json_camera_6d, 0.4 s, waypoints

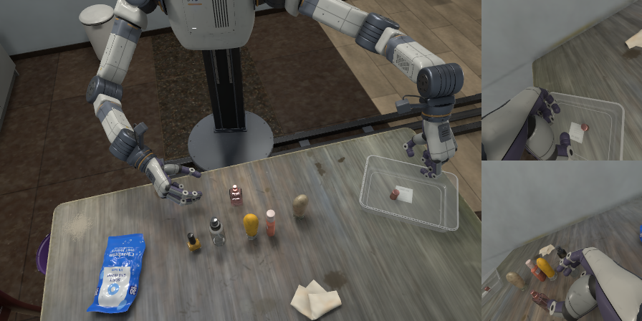R -121 67 913, 93 18 32, 6 80 -60, 51, tips 15 14 124, 24 79 126, 6 80 125, -10 41 66, -21 39 60. L 448 10 864, -9 50 86, -39 -82 43, 22, tips 16 -21 107, 17 -73 108, 6 -43 74, -10 -40 66, -22 -39 59. Base. Camera 888, -6 -60 -80
{"right": {"position": [-0.121, 0.067, 0.913], "rotation": [0.364, -0.580, -0.728, 0.060, 0.795, -0.604], "gripper": 0.051, "thumb": [0.015, 0.014, 0.124], "index": [0.024, 0.079, 0.126], "middle": [0.006, 0.080, 0.125], "ring": [-0.010, 0.041, 0.066], "little": [-0.021, 0.039, 0.060]}, "left": {"position": [0.448, 0.010, 0.864], "rotation": [-0.916, 0.297, -0.271, -0.390, -0.817, 0.425], "gripper": 0.022, "thumb": [0.016, -0.021, 0.107], "index": [0.017, -0.073, 0.108], "middle": [0.006, -0.043, 0.074], "ring": [-0.010, -0.040, 0.066], "little": [-0.022, -0.039, 0.059]}, "base": [0.000, 0.000, 0.000]}

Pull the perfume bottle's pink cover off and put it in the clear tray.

{"done": true}
